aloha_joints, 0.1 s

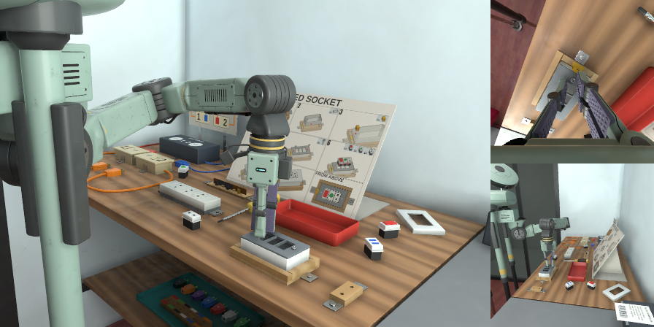R joints -8 97 76 128 76 97 142, 430 -304 60, 0 0 -100, 99 12 0, 17. Torso joints 585. Base. Camera -281 -521 384, 91 33 -27, 35 -94 4
[-0.145, 1.689, 1.325, 2.225, 1.322, 1.694, 2.481, 0.14, 0.585, 0.000, 0.000, 0.000]

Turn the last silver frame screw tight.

[-0.145, 1.691, 1.324, 2.221, 1.320, 1.696, 2.475, 0.16, 0.585, 0.000, 0.000, 0.000]
